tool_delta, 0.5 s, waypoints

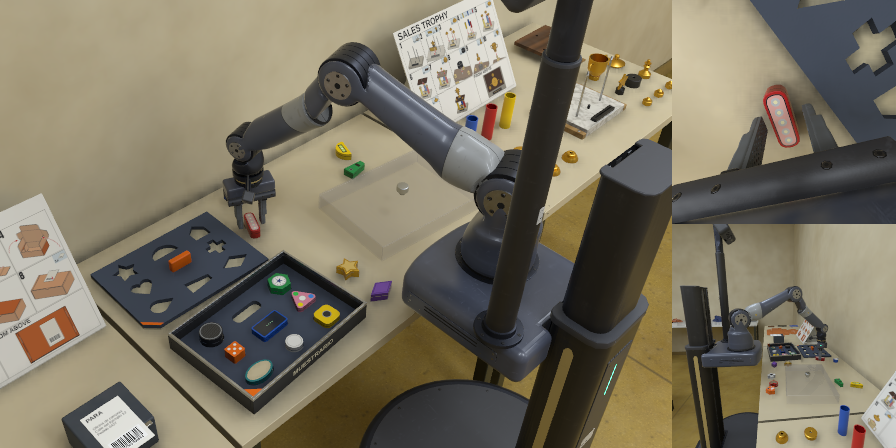R -169 1203 1410, 0 100 0, -93 0 -37, 43. Base. Camera 1232, 2 65 76, 100 -2 0

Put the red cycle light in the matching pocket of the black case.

R500500504500500500460 B500500500
